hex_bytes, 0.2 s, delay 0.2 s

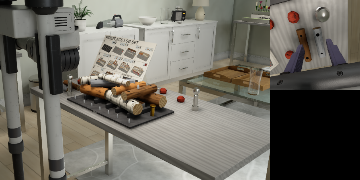R -341 408 1722, 0 100 0, -72 0 -70, 47. Base. Camera 565, 1 30 95, 100 -2 0

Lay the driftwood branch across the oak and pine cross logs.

74281D9357E280581F91A800800800
